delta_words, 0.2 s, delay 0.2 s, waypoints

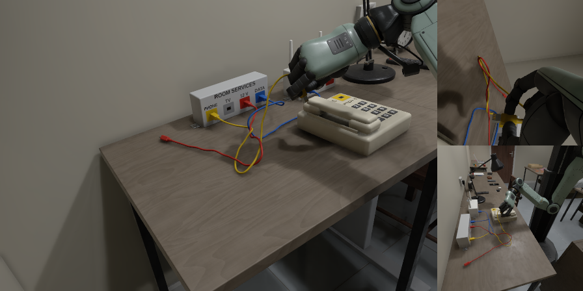R 148 287 687, -39 73 56, -89 -13 -44, 1, tips 23 41 129, 31 69 131, 8 54 76, -14 52 67. Base. Camera 1172, -6 51 86, 99 11 0

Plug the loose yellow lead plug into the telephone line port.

R right 88 up 2 away 91 tipaway 14 ccw 6 tipleft 4 close 1t500508496i496492495m500500500r500499500 B500500500
